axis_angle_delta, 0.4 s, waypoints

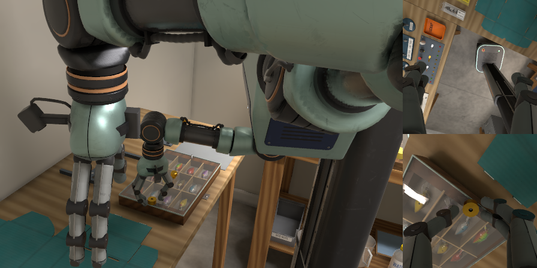R 339 -231 54, 0 0 -100, 93 37 0, 33, tips 0 -25 145, 12 25 147, -12 24 147. L 314 327 460, 0 0 -100, 0 -100 0, 126, tips 0 75 145, 12 -74 147, -12 -74 147. Base. Camera 204 697 763, 0 -89 -46, -100 -4 7

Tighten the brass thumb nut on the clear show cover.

right position: 0.1 -0.2 0.0; rotation: 0.00 0.01 1.00 52.4; gripper: 3.2; thumb: 0.0 0.0 0.0; index: 0.0 0.0 0.0; middle: 0.0 0.0 0.0
left position: 0.0 0.1 0.0; rotation: 0.51 -0.86 -0.03 0.1
base: 0.0 0.0 0.0
